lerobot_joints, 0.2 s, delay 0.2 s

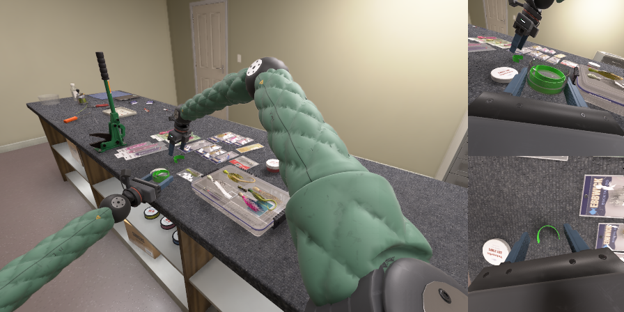R joints -63 138 25 60 -38 45 -19, 999 -650 955, 35 7 -93, 18 -98 0, 68. L joints 66 2 -81 77 -62 3 -53, 815 -452 971, 26 -97 -1, -97 -26 0, 68. Torso joints 641. Camera 127 -77 1430, 59 -67 -45, -75 -66 1
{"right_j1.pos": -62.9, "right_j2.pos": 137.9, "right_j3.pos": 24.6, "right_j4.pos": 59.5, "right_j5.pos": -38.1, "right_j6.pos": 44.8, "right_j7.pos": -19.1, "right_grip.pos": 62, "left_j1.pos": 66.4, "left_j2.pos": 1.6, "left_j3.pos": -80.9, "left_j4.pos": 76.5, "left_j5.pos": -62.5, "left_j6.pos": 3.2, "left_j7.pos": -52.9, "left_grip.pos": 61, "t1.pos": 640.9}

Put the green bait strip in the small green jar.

{"right_j1.pos": -63.9, "right_j2.pos": 138.1, "right_j3.pos": 24.4, "right_j4.pos": 59.4, "right_j5.pos": -37.8, "right_j6.pos": 43.7, "right_j7.pos": -18.3, "right_grip.pos": 62, "left_j1.pos": 66.4, "left_j2.pos": 1.6, "left_j3.pos": -80.9, "left_j4.pos": 76.5, "left_j5.pos": -62.5, "left_j6.pos": 3.2, "left_j7.pos": -52.9, "left_grip.pos": 53, "t1.pos": 640.9}
